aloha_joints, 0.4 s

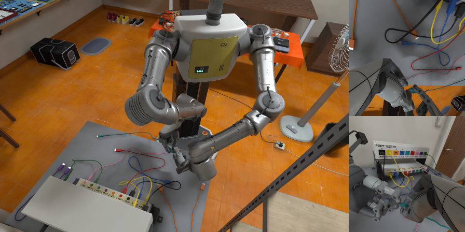R joints 89 38 -121 137 -131 103 30, 413 -249 115, 44 6 -90, 26 -96 7, 0, tips 17 41 133, 17 63 136, 7 49 68, -11 46 60. L joints 81 1 -84 63 126 -76 84, 431 -240 116, -93 -31 -18, -18 -4 98, 4, tips 17 -36 122, 18 -67 123, 7 -46 79, -11 -44 71. Torso joints 770. Base. Camera 879 -369 923, -63 17 -76, 21 98 4
[1.414, 0.026, -1.464, 1.095, 2.194, -1.321, 1.466, 0.04, 0.017, -0.036, 0.122, 0.018, -0.067, 0.123, 0.007, -0.046, 0.079, -0.011, -0.044, 0.071, 1.555, 0.670, -2.104, 2.397, -2.286, 1.802, 0.519, 0.00, 0.017, 0.041, 0.133, 0.017, 0.063, 0.136, 0.007, 0.049, 0.068, -0.011, 0.046, 0.060, 0.770, 0.000, 0.000, 0.000]

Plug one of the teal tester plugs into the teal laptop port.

[1.410, 0.026, -1.472, 1.131, 2.189, -1.292, 1.490, 0.06, 0.017, -0.034, 0.122, 0.018, -0.067, 0.124, 0.006, -0.047, 0.080, -0.010, -0.044, 0.071, 1.553, 0.669, -2.105, 2.397, -2.288, 1.802, 0.519, 0.00, 0.021, 0.057, 0.127, 0.020, 0.045, 0.128, 0.007, 0.049, 0.068, -0.011, 0.046, 0.060, 0.771, 0.000, 0.000, 0.000]
